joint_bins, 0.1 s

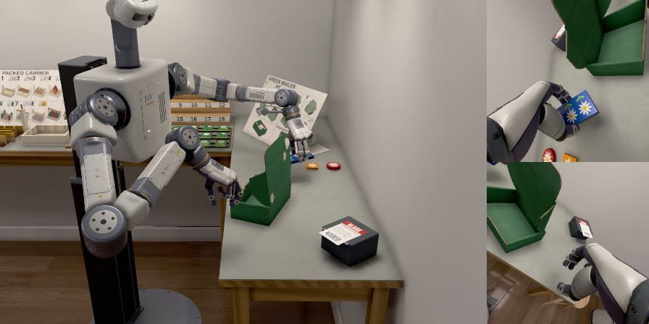R joints 40 47 -51 144 37 -93 53, 394 -123 950, 0 0 -100, 94 34 0, 36, tips 15 21 124, 24 72 125, 6 72 125, -10 40 66, -22 39 60. L joints 17 69 -19 102 87 -60 -37, 507 379 903, 7 5 -100, -65 76 0, 50, tips 15 -15 124, 24 -80 125, 6 -80 125, -10 -42 56, -22 -42 51. Torso joints 700. Base. Camera 823 -1222 1594, -29 87 -40, 95 31 0

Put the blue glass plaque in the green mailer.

128 128 128 128 128 128 128 96 128 128 128 128 128 128 128 128 128 128 128 128 128 128 128 117 135 133 136 139 131 114 94 128 128 128 128 128 128 128 128 128 128 128 128 128 128 128 128 128 128 128
